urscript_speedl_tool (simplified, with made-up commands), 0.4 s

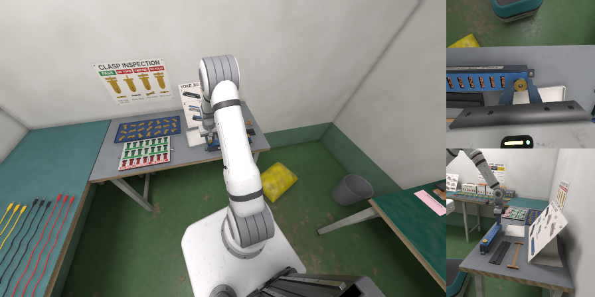R -81 690 627, 0 100 0, -96 0 -29, 27. Camera 766, 0 77 64, 100 0 0

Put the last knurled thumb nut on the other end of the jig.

speedl(in_tool([-0.001, 0.000, 0.000, 0.00, 0.00, 2.23]), a=5)
rq_move(206)
